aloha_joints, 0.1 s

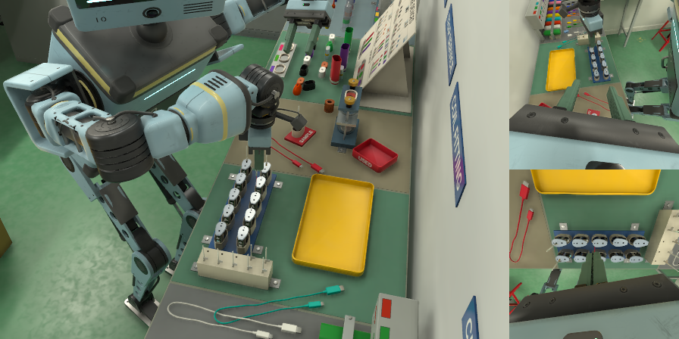R joints 140 15 -94 98 108 -89 44, 458 -9 953, -1 0 -100, 62 -79 -1, 1. L joints 153 91 -87 129 -43 69 137, 364 263 1093, 23 -76 -61, -97 -14 -20, 50. Torso joints 331. Base. Camera 991 -685 1720, -46 57 -67, 78 63 0
[2.668, 1.588, -1.524, 2.247, -0.750, 1.207, 2.383, 0.46, 2.441, 0.262, -1.636, 1.714, 1.879, -1.549, 0.774, 0.01, 0.331, 0.000, 0.000, 0.000]

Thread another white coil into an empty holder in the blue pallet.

[2.667, 1.587, -1.525, 2.248, -0.751, 1.206, 2.383, 0.46, 2.449, 0.188, -1.640, 1.693, 1.892, -1.523, 1.012, 0.00, 0.331, 0.000, 0.000, 0.000]
